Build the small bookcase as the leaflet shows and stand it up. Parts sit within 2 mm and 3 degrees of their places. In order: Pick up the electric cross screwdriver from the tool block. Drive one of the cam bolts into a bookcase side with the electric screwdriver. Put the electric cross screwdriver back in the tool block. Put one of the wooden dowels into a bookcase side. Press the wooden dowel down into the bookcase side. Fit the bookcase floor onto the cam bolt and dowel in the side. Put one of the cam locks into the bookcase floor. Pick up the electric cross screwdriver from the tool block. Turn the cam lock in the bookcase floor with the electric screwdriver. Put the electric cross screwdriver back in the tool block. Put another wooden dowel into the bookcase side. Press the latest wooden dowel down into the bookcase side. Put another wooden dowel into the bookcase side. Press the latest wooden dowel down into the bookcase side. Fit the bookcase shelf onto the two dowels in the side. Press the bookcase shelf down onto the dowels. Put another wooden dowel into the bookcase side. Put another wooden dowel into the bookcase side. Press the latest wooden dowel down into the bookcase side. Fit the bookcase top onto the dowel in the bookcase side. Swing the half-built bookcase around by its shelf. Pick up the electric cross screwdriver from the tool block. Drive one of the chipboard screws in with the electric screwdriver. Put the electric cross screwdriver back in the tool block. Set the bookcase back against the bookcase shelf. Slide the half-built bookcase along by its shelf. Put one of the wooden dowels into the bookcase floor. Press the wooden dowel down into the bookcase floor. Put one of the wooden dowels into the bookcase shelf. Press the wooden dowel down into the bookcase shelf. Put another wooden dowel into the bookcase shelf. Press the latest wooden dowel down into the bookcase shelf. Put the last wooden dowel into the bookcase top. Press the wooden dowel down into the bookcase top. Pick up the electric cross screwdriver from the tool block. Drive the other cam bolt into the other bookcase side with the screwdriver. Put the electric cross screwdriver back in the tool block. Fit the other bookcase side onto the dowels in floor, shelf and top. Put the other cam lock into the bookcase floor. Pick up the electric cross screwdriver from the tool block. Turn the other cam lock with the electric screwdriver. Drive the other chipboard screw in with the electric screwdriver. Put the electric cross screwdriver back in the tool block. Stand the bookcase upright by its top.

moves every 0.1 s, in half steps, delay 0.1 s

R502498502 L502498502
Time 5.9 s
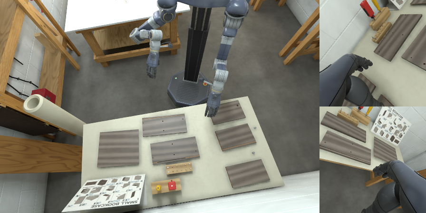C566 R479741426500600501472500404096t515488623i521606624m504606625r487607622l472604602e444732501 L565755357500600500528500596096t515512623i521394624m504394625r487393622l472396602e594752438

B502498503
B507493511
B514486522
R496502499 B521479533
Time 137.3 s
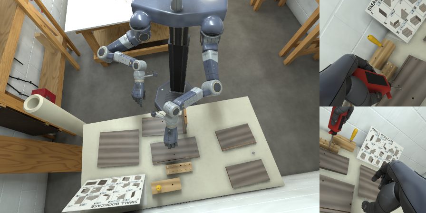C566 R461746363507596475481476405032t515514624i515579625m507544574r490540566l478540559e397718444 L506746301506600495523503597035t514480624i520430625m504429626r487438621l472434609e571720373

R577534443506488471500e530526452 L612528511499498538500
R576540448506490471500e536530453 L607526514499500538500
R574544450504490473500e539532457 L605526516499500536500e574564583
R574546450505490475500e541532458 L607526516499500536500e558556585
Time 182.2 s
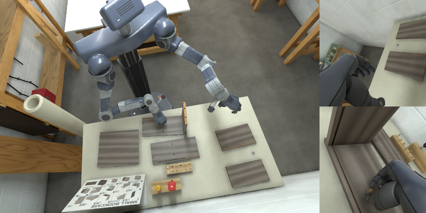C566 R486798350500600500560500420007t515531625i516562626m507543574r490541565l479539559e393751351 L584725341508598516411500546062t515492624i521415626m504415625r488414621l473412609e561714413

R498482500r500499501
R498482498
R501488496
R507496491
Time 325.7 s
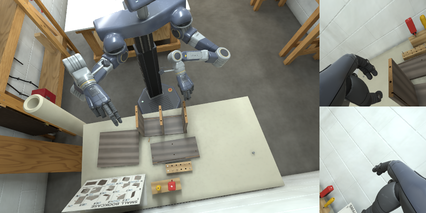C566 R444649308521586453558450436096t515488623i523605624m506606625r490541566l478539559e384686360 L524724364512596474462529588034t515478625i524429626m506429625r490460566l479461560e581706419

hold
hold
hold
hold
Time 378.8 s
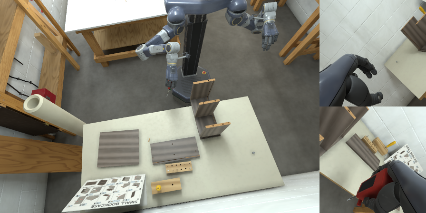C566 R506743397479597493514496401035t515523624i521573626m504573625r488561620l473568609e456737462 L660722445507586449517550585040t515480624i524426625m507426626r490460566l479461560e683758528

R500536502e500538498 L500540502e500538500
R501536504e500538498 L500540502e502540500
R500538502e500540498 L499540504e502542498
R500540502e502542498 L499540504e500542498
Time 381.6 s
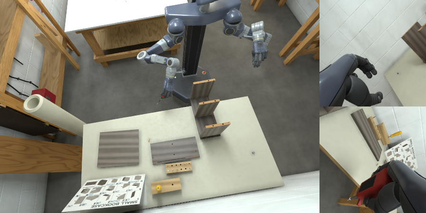C566 R491778397449585487514493401035t515523624i521573626m504573625r488561620l473568609e452760473 L638728419504578437513562577040t515480624i524426625m507426626r490460566l479461560e691757495

R477536511489498536500e494502517 L409448482481498507500e481434406
R484526514489498536500 L409450480483498506500e469430403
R490518513489498536500 L409448482482498504500e459430405
R498510514486498534500 L411448482480498505500e450430412
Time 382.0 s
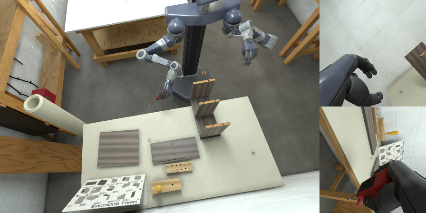C566 R486785399428567480518489402035t515523624i521573626m504573625r488561620l473568609e451760475 L618716414502568427509573568040t515480624i524426625m507426626r490460566l479461560e684741474

R502504514486498534500 L411448482481498507500e439436417
R504496514487498536500 L411448482483500506500e432438426
R508492515487498536500 L411448482483500506500e425442435
R512488517486500534500 L411448482482498504500e418444442
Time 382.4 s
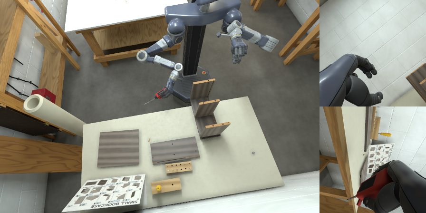C566 R486785402414543473523485404035t515523624i521573626m504573625r488561620l473568609e453758470 L598704409500558418505581558040t515480624i524426625m507426626r490460566l479461560e669726458

R516484516486502534500 L411446482484498504500e417444453
R518480516487502536500e526522468 L413444485486500504500e416448463
R522480515487502536500e528542484 L414442489490500503500e413452471
R526480517486502534500e529546488 L412440494494500503500e403466471
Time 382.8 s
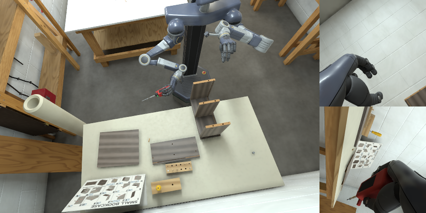C566 R489781405406516470527482405035t515523624i521573626m504573625r488561620l473568609e458762463 L578692405499549413502587549040t515480624i524426625m507426626r490460566l479461560e650714449

R529480518487502536500e529544490 L412440494496500501500e395484470
R531480518489504536500e529552502 L411444496e388498475
R532480516489504536500e528556510 L413448498498500500500e389500483
R535480518487502536500e526550513 L425456500e406502492
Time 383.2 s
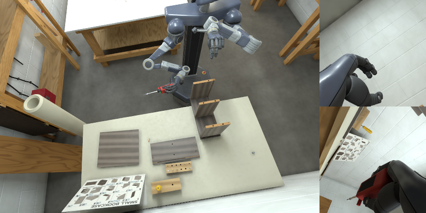C566 R495776408405488472530481406035t516523624i521573626m504573625r488561620l473568609e464773463 L558679403499548412501588548040t515480624i524426625m507426626r490460566l479461560e625711444

R539482519487502536500e525542509 L444466503
R543484518487502536500e525538509 L472482504
R545488518489502536500e524536511 L494494503
R547492518489502538500e522536517
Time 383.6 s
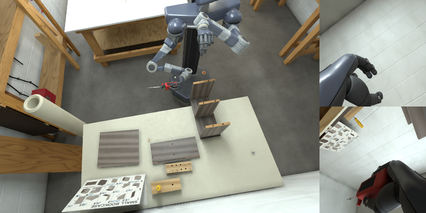C566 R504772412412460476533481408035t516523624i521573626m504573625r488561620l473568609e469782465 L548674403500547412501588547040t515480624i524426625m507426626r490460566l479461560e616710445

R547494518489502538500e523536521
R547498518489502536500e522536525
R547502518489502536500e520534528
R549506518489500536500e520532530
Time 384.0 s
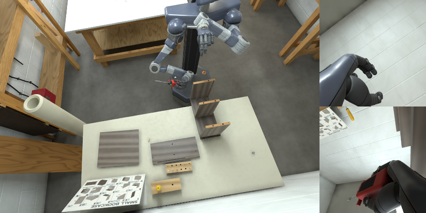C566 R515771415426436482537484408035t516523624i521573626m504573625r488561620l473568609e474790471 L548674403499547412501588547040t515480624i524426625m507426626r490460566l479461560e616710445

R551510517489500536500e518530532
R551514519489500538500e519528534
R551520517491500538500e516524530
R549524518491500536500e515518522
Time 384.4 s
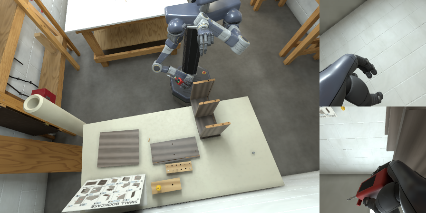C566 R527773419447416488541487410035t515523624i521573626m504573625r488561620l473568609e478796478 L548674403499547412501588547040t515480624i524426625m507426626r490460566l479461560e616710445

R547526518491498536500e513516518
R545532516491498538500e509508509
R543536517491498538500
R541540517491498536500
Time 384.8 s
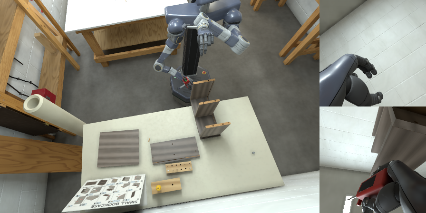C566 R538780422472404493544493411035t515523624i521573626m504573625r488561620l473568609e480798480 L548674403499547412501588547040t515480624i524426625m507426626r490460566l479461560e616710445

R536542515491498536500
R530536512494498529500
R523526509495500523500
R515512506498500512500
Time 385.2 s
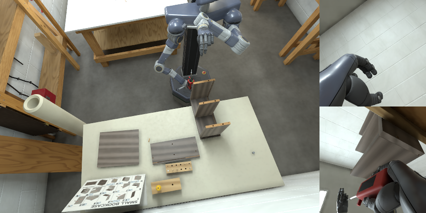C566 R546789425496400499547499411035t515523624i521573626m504573625r488561620l473568609e481797477 L548674402499547412501588547040t515480624i524426625m507426626r490460566l479461560e616710445

R504502503
Ri500468488m500481494r500499499
hold
R500496502498500500500
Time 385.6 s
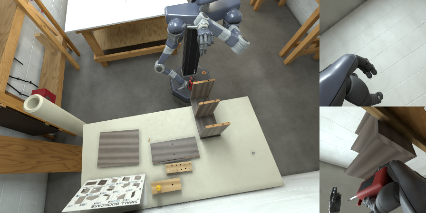C566 R547791426500400499547501411035t515523624i519573625m504573625r489561619l473568609e481797477 L548674403499547412501588547040t515480624i524426625m507426626r490460566l479461560e616710445

Rr500497499
hold
L502498502
Rt505550475r500501500
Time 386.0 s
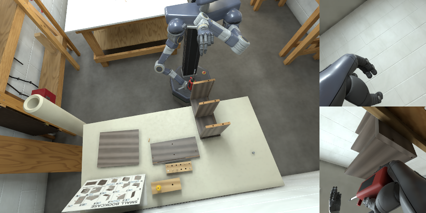C566 R547790426500400500547500411035t515523624i519573625m504573625r488560619l473568609e481797477 L548674402499547412501588547040t515480624i524426625m507426626r490460566l479461560e616710445

hold
hold
R503498504r501497499 L503502504
R503504504e498510502 L503508504e502514498
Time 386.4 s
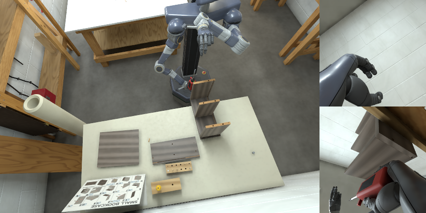C566 R547791426500400500546500411035t515523624i519573625m504573625r488561619l473568609e482797477 L548674402499547412501588547040t515480624i524426625m507426626r490460566l479461560e616710445

R502514502e498520502 L503516504e502522500
R500524500r500499500e498528500 L503524504e502530500
R500530502e498534500 L503532504e502536500
R502538502e500540500 L502540502e502544498
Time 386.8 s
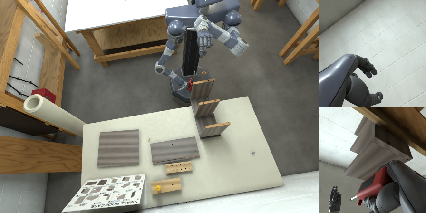C566 R547796426500400500547500411035t515523624i519573625m504573625r488560619l473568609e481803477 L548680402499547412501588547040t515480624i524426625m507426626r490460566l479461560e616716444

R502546502r500501500e504544499 L502548502e504548497
R500550502e506544499 L503550504e504550497
R500544502e502542500 L503544504e502546498
R502536502r500498500e498540500 L503538504e502542500
